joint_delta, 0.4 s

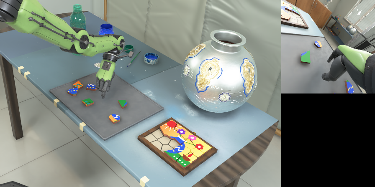R joints 43 12 29 -114 162, 459 -305 48, -8 5 -100, -99 -10 8, 28, tips 15 17 124, 15 77 125, 6 43 74, -10 40 66. Torso joints 774. Base. Camera -675 -809 932, 78 24 -58, 34 -94 8

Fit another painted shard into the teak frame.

R503499495502502499t500500500m500500500r500500499 B500500520
